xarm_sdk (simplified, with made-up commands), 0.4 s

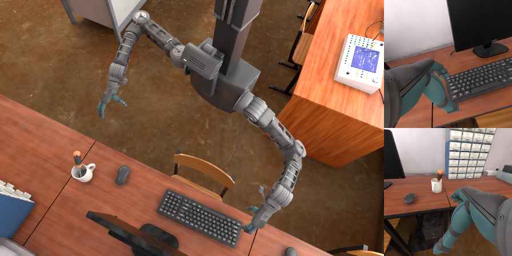R 477 -352 141, 21 49 -85, 97 -23 10, 96, tips 15 -22 117, 21 116 118, 4 116 120, -12 117 116. L 456 537 132, 16 -31 -94, -94 -35 -5, 78, tips 15 0 124, 23 -93 125, 7 -94 125, -10 -40 66. Camera 739 363 1388, -34 -24 -91, -64 76 4
right.set_servo_cartesian([476.5, -351.8, 141.1, 173.2, -31.6, 80.1])
right.set_gripper_position(850)
right.move_thumb(14.6, -22.2, 117.4)
right.move_index(20.9, 116.1, 118.1)
right.move_middle(3.7, 116.2, 119.7)
right.move_ring(-12.3, 117.3, 115.5)
left.set_servo_cartesian([456.0, 537.5, 132.0, -177.2, -20.4, -70.4])
left.set_gripper_position(693)
left.move_thumb(14.8, 0.1, 124.3)
left.move_index(23.5, -92.9, 125.4)
left.move_middle(6.8, -93.6, 125.1)
left.move_ring(-9.8, -40.3, 65.9)

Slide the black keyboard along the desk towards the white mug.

right.set_servo_cartesian([476.8, -351.3, 141.0, 173.1, -31.6, 80.2])
right.move_thumb(14.9, -22.3, 117.9)
right.move_index(20.9, 115.7, 118.2)
right.move_middle(3.7, 116.4, 119.6)
right.move_ring(-12.7, 116.7, 115.5)
left.set_servo_cartesian([470.0, 559.7, 107.4, -177.2, -20.4, -69.9])
left.move_thumb(14.9, 0.5, 124.2)
left.move_index(24.3, -93.6, 125.1)
left.move_middle(6.7, -93.8, 125.2)
left.move_ring(-9.9, -40.8, 65.6)
